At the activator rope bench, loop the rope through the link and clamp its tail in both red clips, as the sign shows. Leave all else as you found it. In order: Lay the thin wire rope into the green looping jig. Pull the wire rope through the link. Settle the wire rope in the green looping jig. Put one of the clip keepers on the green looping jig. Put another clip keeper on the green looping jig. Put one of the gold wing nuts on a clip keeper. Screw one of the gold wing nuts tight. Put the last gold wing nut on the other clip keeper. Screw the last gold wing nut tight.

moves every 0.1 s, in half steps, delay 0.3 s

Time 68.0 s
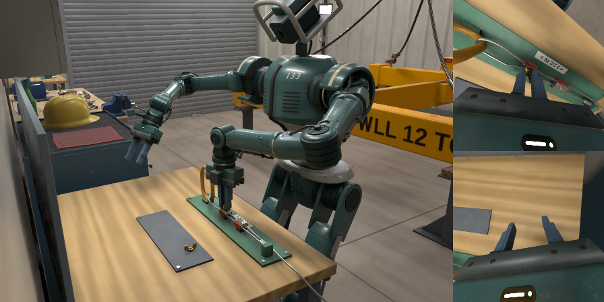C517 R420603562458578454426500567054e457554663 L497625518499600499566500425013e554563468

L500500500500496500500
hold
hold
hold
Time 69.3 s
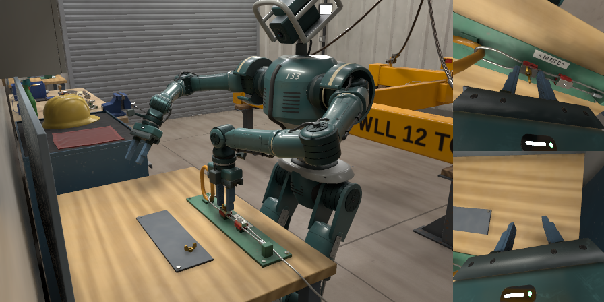C517 R420603562458578454426500567054e457554663 L497625518498600499561500421036e554562468

L498474499500498500518
L495462490500490500500
L489454474500480500500
L470466444500458500500
L454482414503432499500
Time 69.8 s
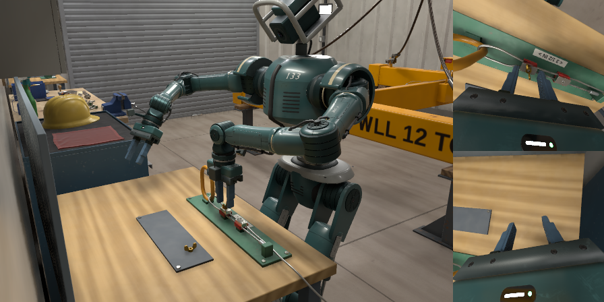C517 R420603562458578454426500567054e457554663 L497619517499600498565500424052e554560467

L445498391503416499500
L441504385500410500500
L441512387500412500500
L444520395500418500500
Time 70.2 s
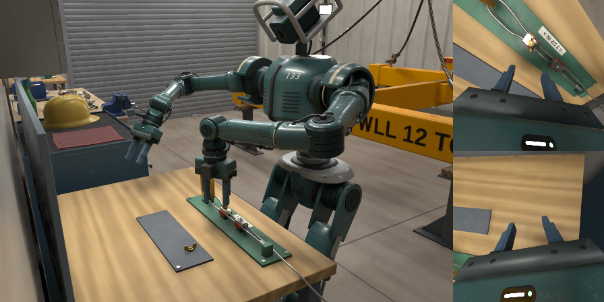C517 R420603562458578454426500567054e457554663 L489616501500600499590500457054e556557466

L458526415500436500500
L469530437500452500500
L481530465499472502500
L492530488
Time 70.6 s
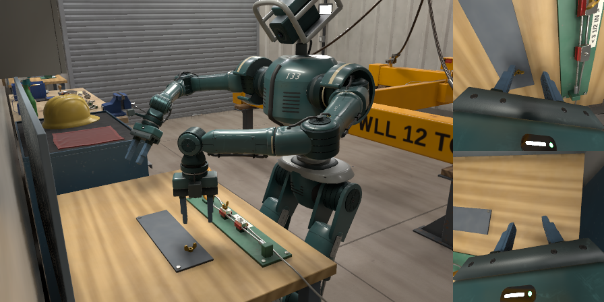C517 R420603562458578454426500567054e457554663 L477620478501600500598499518054e553559468

L498520499
hold
hold
L500500500
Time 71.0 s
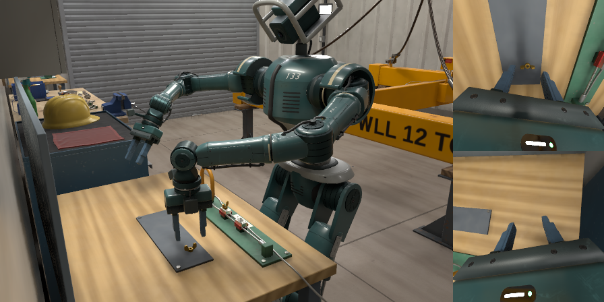C517 R420603562458578454426500567054e457554663 L475625475500600500597500526054e551561469

L500500500500500500494
L498502499500492500500
L499502497500484500500
L499508497500474500500
L499514497498466499500
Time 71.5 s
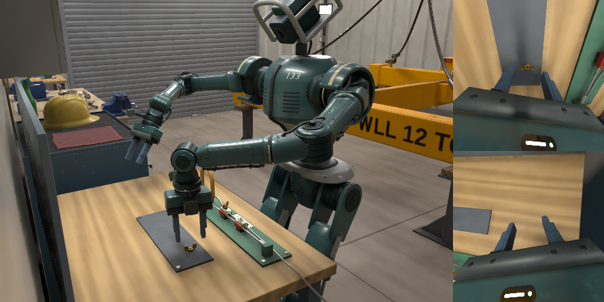C517 R420603562458578454426500567054e457554663 L475625475500600500596500528054e551561469

L499522497498474499500
L501530498499486502500
L501530498
L500524500500498500500
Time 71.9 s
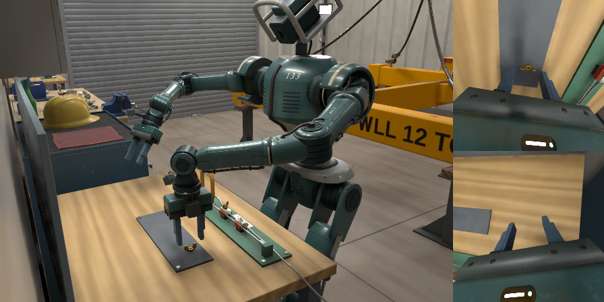C517 R420603562458578454426500567054e457554663 L475628474500600499589500546048e550563470

hold
L500504500
hold
L500500500500500500460
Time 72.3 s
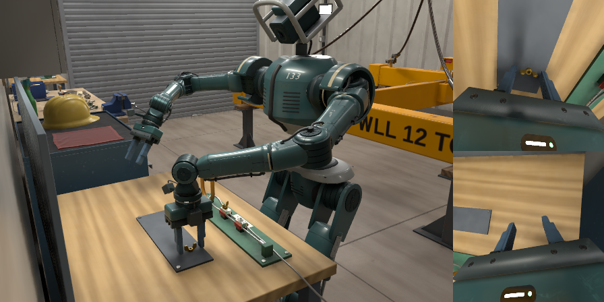C517 R420603562458578454426500567054e457554663 L475633474500600500587501548048e550565471

L500500500500500500460
L500502500500500500460
L500502500500500500463
hold
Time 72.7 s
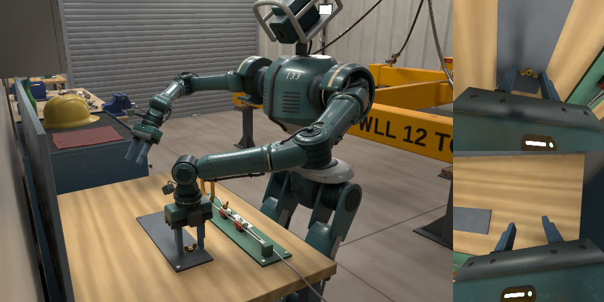C517 R420603562458578454426500567054e457554663 L475633474500600499587501548034e550565471

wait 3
L500488500
L502474501
L507456505500488500500
L516450515500472500500
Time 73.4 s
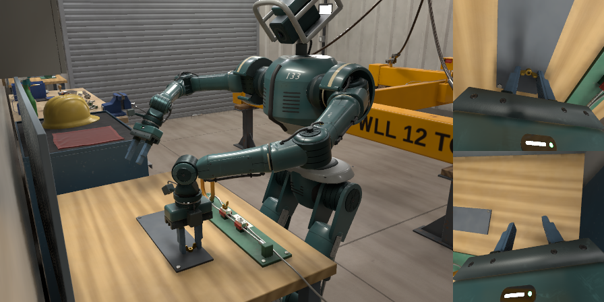C517 R420603562458578454426500567054e457554663 L475633474500600499587501548033e550565471

L532458523501444498500
L545472532501422498500
L554480538501410498500
L553482540501408498500
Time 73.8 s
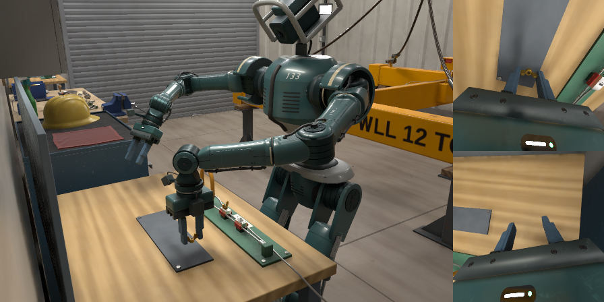C517 R420603562458578454426500567054e457554663 L477624476499600499580501560033e554561467

L553484540501406498500
L553488540501406498500
L553494540501406498500
L553498540501406498500
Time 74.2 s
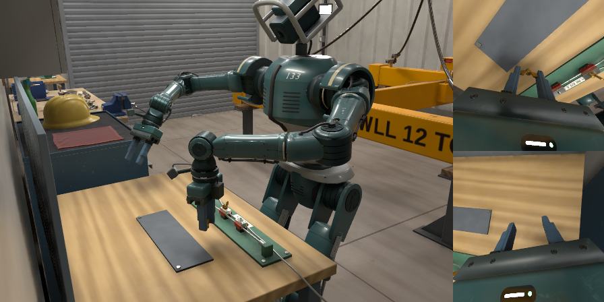C517 R420603562458578454426500567054e457554663 L490619485499600499519501598033e563561463

L551498539501406498500
L550500536501410498500
L544506532501424498500
L534510524501442498500
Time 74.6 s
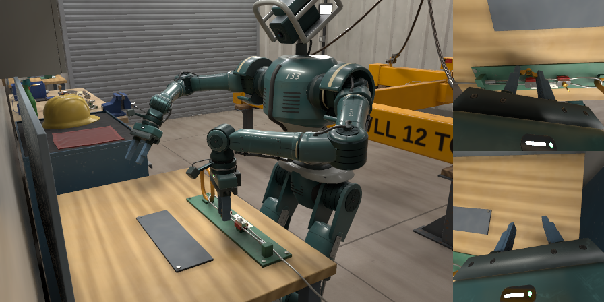C517 R420603562458578454426500567054e457554663 L499618492499600500460500592033e571563461

L520518514501466498500
L510522506
L506516502
L502506501500500500500
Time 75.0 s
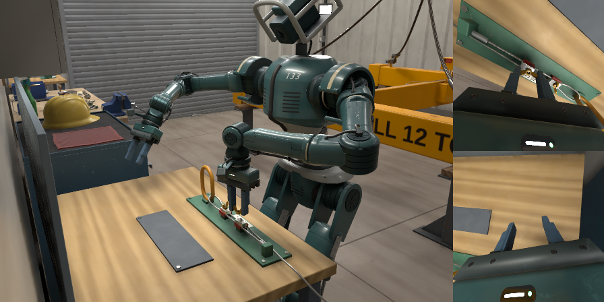C517 R420603562458578454426500567054e457554663 L508620499500600500420500560033e575566461

hold
hold
L498502499
L496504500
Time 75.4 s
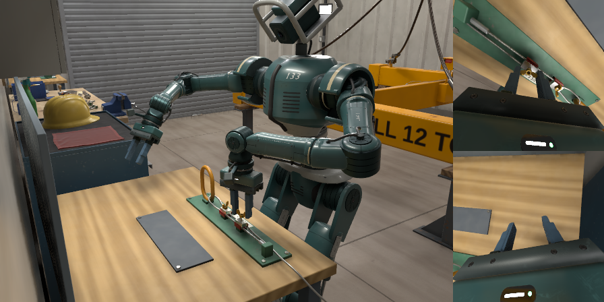C517 R420603562458578454426500567054e457554663 L509622499500600500419500559033e575567461

L496506500
L498508499
L500510500
L500512500
L500500500
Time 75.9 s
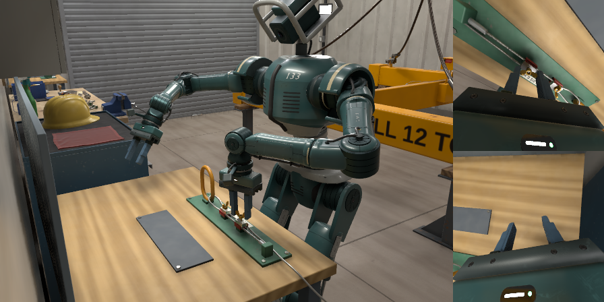C517 R420603562458578454426500567054e457554663 L508623499500600500419500559034e575567461

hold
hold
hold
hold
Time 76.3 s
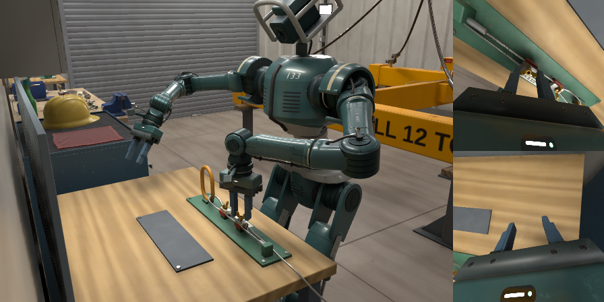C517 R420603562458578454426500567054e457554663 L508624499500600500419500559033e575568461

hold
L498500499500546500500
L498500499499584502500
L498500499499566502500
L498500499500526500500
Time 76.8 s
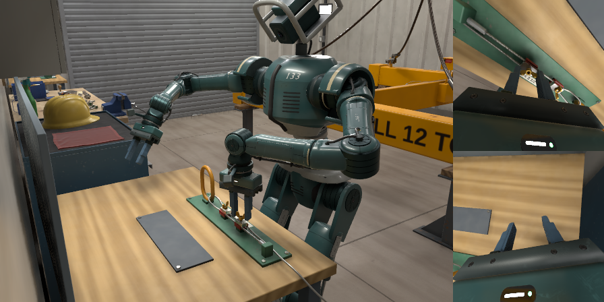C517 R420603562458578454426500567054e457554663 L508624499500600500421500562033e575567461

hold
hold
L497496501499500502511
L501494503499502504500
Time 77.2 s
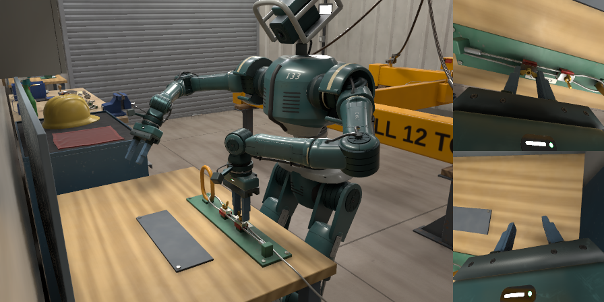C517 R420603562458578454426500567054e457554663 L508624499500600500450500587033e575566461

L524494509
L550500509
L546502469
L519500428
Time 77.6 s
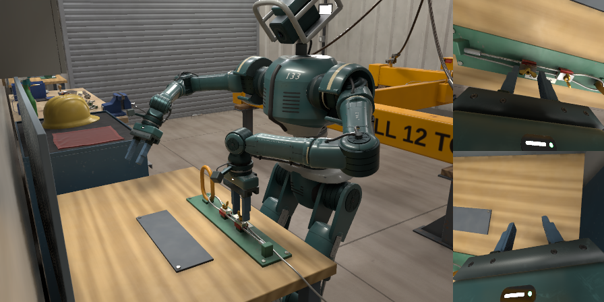C517 R420603562458578454426500567054e457554663 L509623499499600499451500587044e576566460

L470500428500500500500
L433500463
L436500510
L474500552e456504509
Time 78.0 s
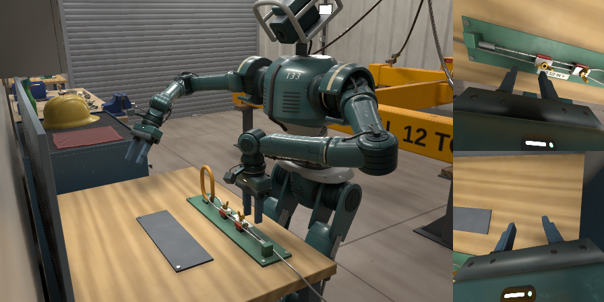C517 R420603562458578454426500567054e457554663 L514623490499600500452500587044e584565459

L524500561e496500500
L561500543
L566502500
L544502457
